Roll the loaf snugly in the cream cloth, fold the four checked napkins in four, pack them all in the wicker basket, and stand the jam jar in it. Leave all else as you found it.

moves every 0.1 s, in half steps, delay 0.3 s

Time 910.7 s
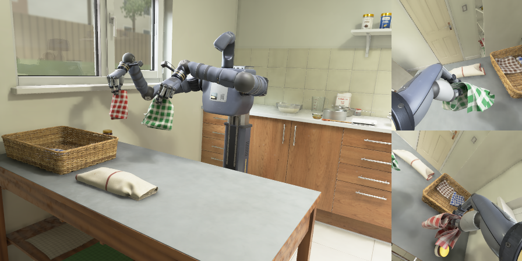C512 R392541654496600492454491412000t514537625i523549625m506552627r490543556l478542551e422548736 L460543584464593495525515596000t514465625i525451625m506450626r490457556l478458551e554517573

B564500500
B561500500
B556500500
B549500500
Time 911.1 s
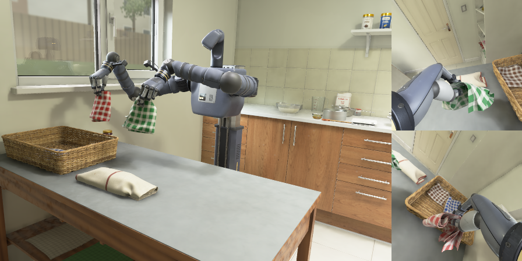C512 R374541634496600492454491412000t514537625i523549625m506552627r490543556l478542551e405548716 L442543564465593495525515596000t514465625i525451625m506450626r490457556l478458551e536517554

B540500500
B529500500
L504496504500498502500 B516500500
hold
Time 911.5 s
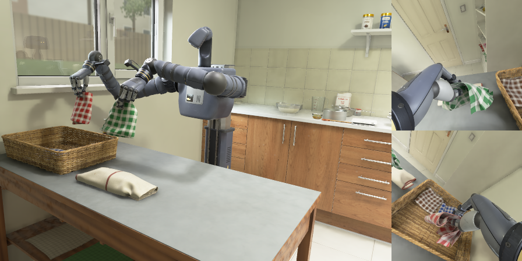C512 R358541615496600492454491412000t514537625i523549625m506552627r490543556l478542551e389548697 L426544545465593495525515596000t514465625i525451625m506450626r490457556l478458551e520517535

hold
hold
hold
hold
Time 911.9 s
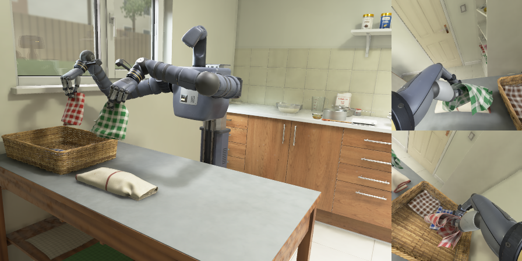C512 R352542608496600492454492412000t514537625i523549625m506552627r490543556l478542551e383548691 L420544539464593495524514596000t514465625i525451625m506450626r490457556l478458551e515517529

hold
hold
hold
hold
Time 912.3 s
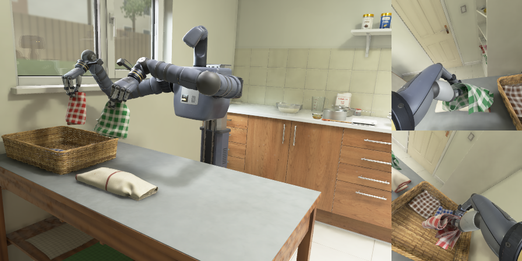C512 R353541609496600492454491412000t514537625i523549625m506552627r490543556l478542551e383548691 L421544539464593495524515596000t514465625i525451625m506450626r490457556l478458551e515517529

hold
hold
hold
hold
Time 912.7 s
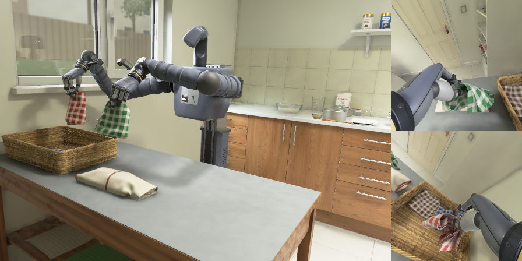C512 R353541609496600492454491412000t514537625i523549625m506552627r490543556l478542551e383548691 L421543540464593495524515596000t514465625i525451625m506450626r490457556l478458551e515517529

hold
hold
hold
hold
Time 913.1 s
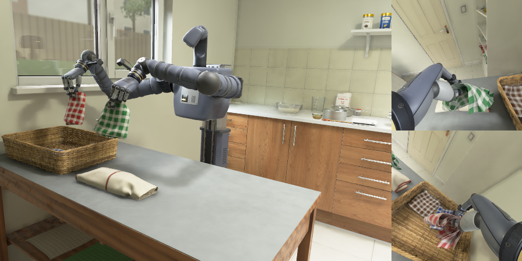C512 R353541609496600492454491412000t514537625i523549625m506552627r490543556l478542551e383548691 L421544540464593495524515596000t514465625i525451625m506450626r490457556l478458551e515517529

hold
hold
hold
hold
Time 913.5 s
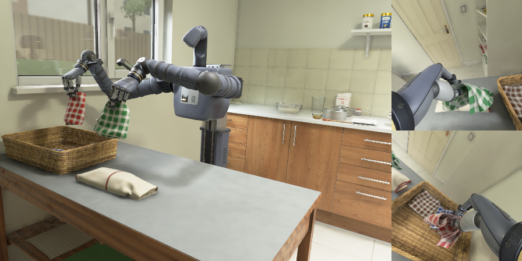C512 R353541609496600492454491412000t514537625i523549625m506552627r490543556l478542551e383548691 L421544540464593495524515596000t514465625i525451625m506450626r490457556l478458551e515517529

hold
hold
hold
hold
